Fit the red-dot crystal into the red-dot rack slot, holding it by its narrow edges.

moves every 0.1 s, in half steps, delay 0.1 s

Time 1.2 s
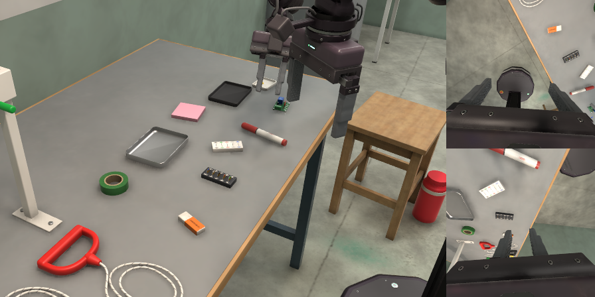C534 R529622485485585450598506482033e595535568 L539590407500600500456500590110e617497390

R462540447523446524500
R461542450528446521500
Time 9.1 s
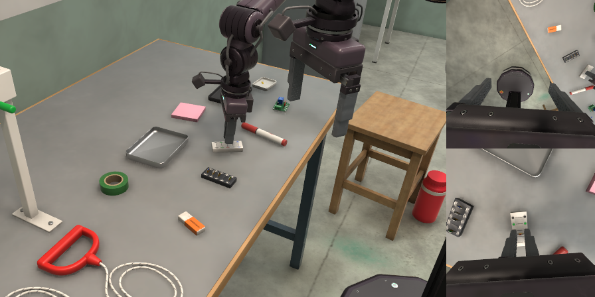C534 R509657493493600499488500599013e557556544 L539589407500600500456500590110e618497390

hold
hold
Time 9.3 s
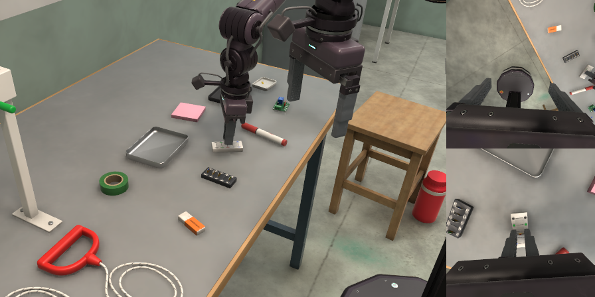C534 R508658492493600499488500599013e556556544 L539590407500600500456500590110e618497390

R502500499499500509500
R502502499497500518500
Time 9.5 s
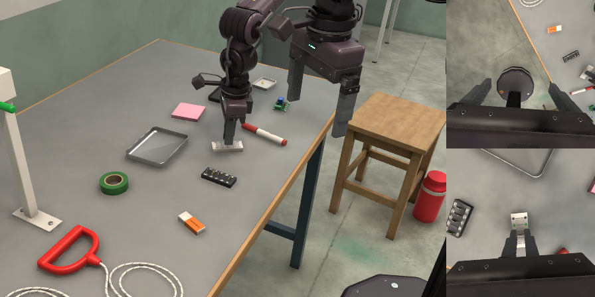C534 R508658492493600499488500599013e556556544 L539590407500600500456500590110e618497390

R504504501
R503504501499500504500
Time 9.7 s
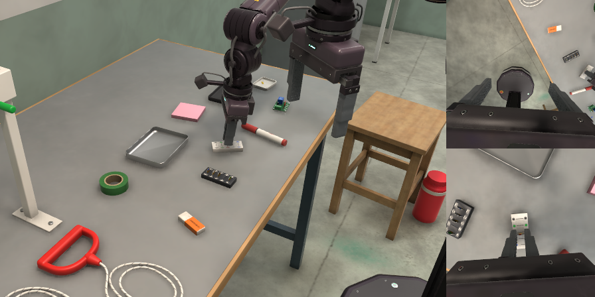C534 R508658492487599498488500599013e558556546 L539590407500600500456500590110e618497390

R502504499
hold
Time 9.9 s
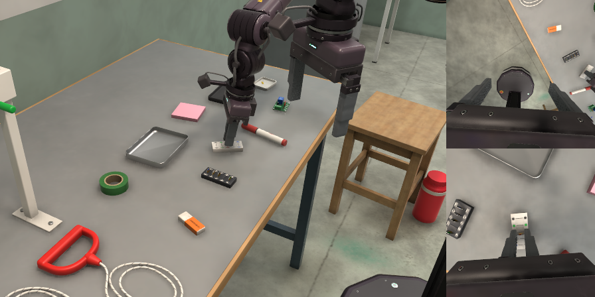C534 R508659493485599498488500599013e559557547 L539589407500600500456500590110e618497390

hold
hold
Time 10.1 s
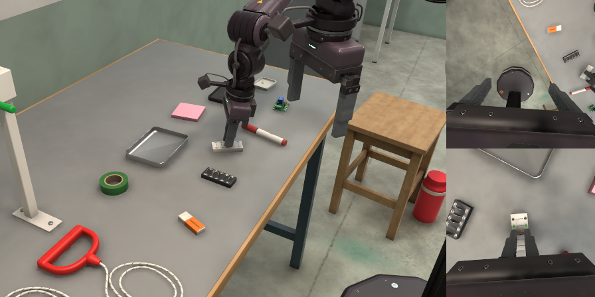C534 R508659492485599498488500599013e559557547 L539590407500600500456500590110e618497390

R502500499501500496500
R502500499501500489500
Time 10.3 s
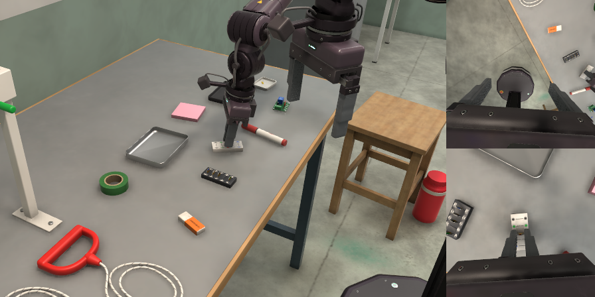C534 R508659492485599498488500599013e559557547 L539590407500600500456500590110e618497390

hold
hold
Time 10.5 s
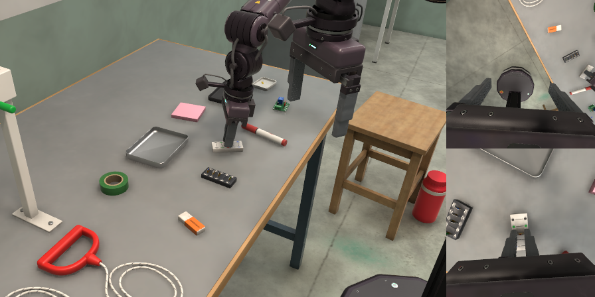C534 R508660493489599498488500599013e557557545 L539589407500600500456500590110e618497390

hold
hold
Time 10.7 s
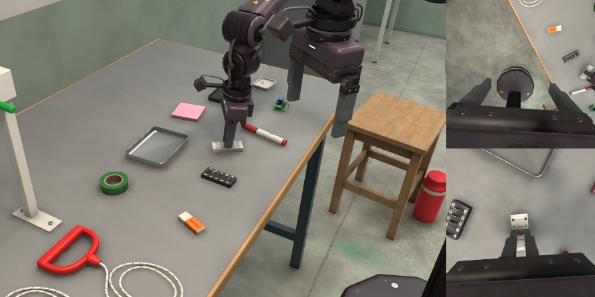C534 R508660492490599498488500599013e557557545 L539590407500600500456500590110e618497390

R503498501500500500509
hold
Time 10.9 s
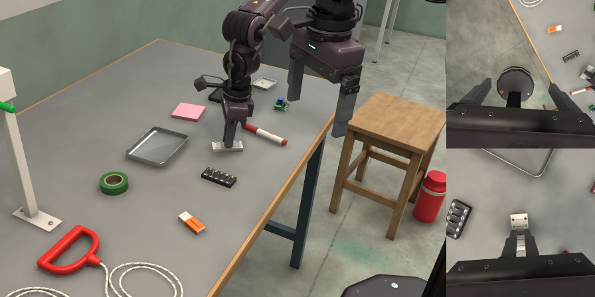C534 R508660492490599498488500599013e557557545 L539589407500600500456500590110e618497390

hold
hold
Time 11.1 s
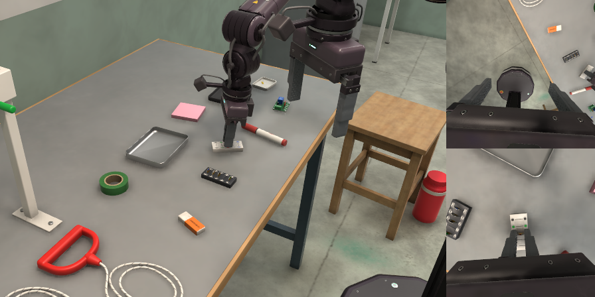C534 R508660493490599498488501599013e557557545 L539589407500600500456500590110e618497390

R504498499
hold
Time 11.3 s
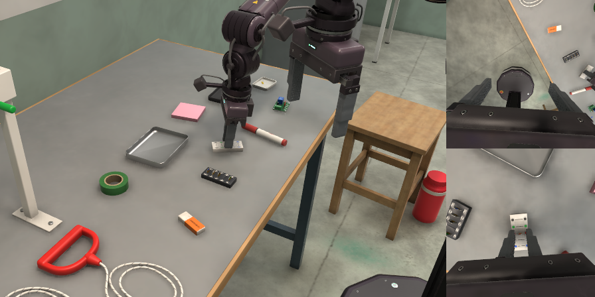C534 R508660493490599498488501599022e557557545 L539589407500600500456500590110e618497390

R504492499
R502484499
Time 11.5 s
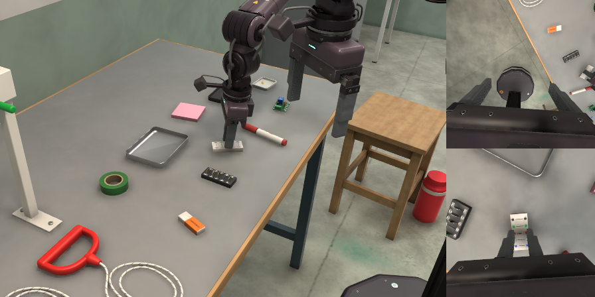C534 R509660493490599498488500599022e557557545 L539589407500600500456500590110e618497390

R502468499500500500522
R504452499
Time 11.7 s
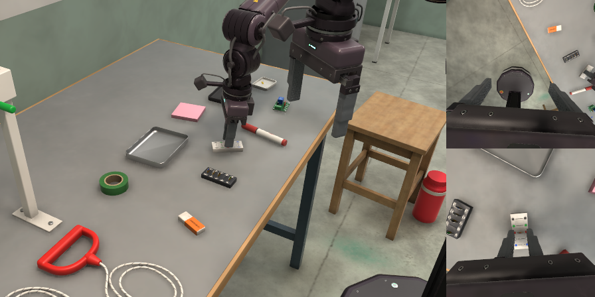C534 R508658493490599498488500599022e558556545 L539589407500600500456500590110e618497390

R503438497
R502432499
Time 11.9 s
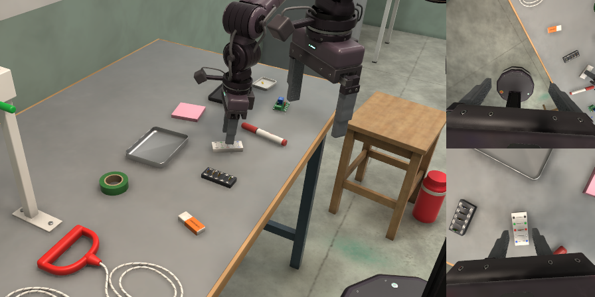C534 R508654493490599498488501599044e559555547 L539590407500600500456500590110e618497390

R502438499
R502454499
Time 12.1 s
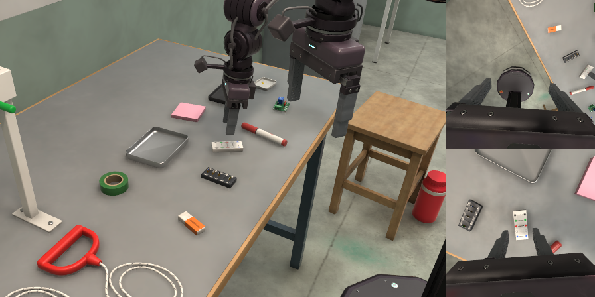C534 R508646493490599498488501599044e560553548 L539589407500600500456500590110e618497390

R502472499e496488495 Le495508504
hold
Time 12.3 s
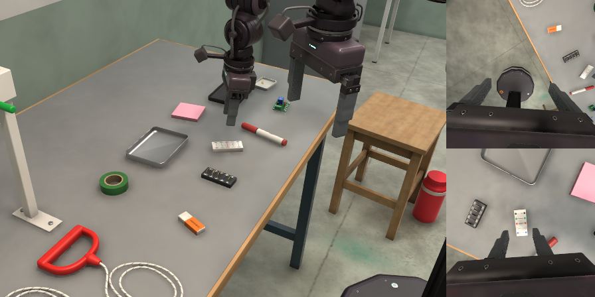C534 R508640493490599498488501599044e560552549 L539589407500600500456500590110e618497390

hold
hold
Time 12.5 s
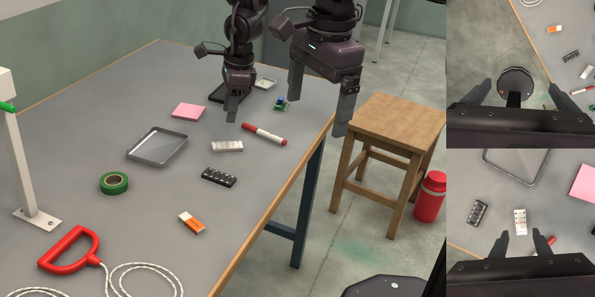C534 R508640492490599498488501599044e560551549 L539590407500600500456500590110e618497390

hold
hold
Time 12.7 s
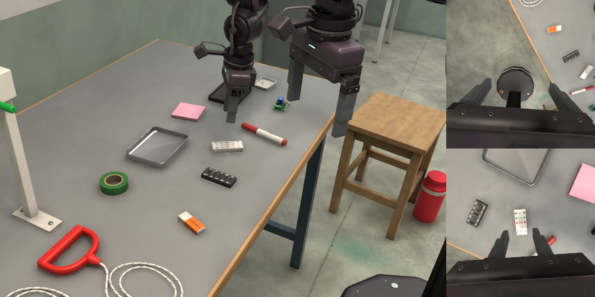C534 R508640493490600498488500599044e560551549 L539589407500600500456500590110e618497390

hold
hold
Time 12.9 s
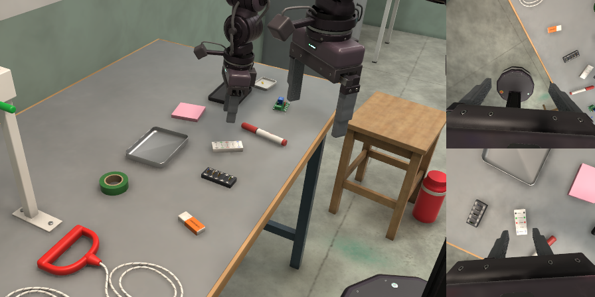C534 R508640493490600498488500599044e560551549 L539589407500600500456500590110e618497390

hold
hold
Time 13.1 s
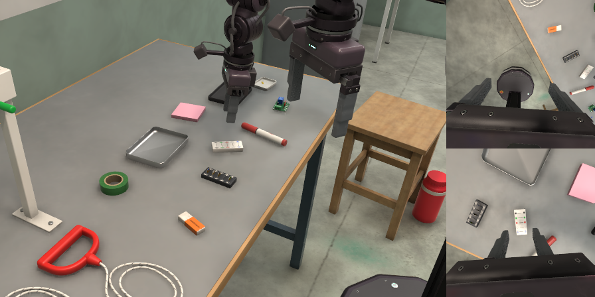C534 R508640493490600498488500599044e560551548 L539589407500600500456500590110e618497390

hold
hold
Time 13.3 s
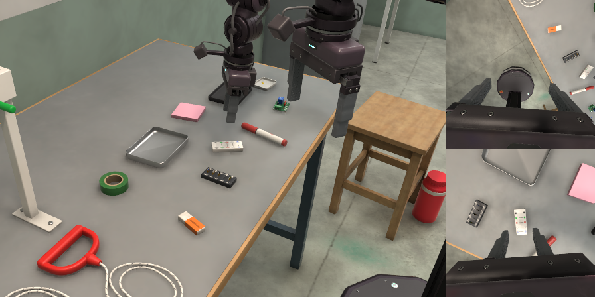C534 R508640493490600498488500599044e560551548 L539589407500600500456500590110e618497390

done
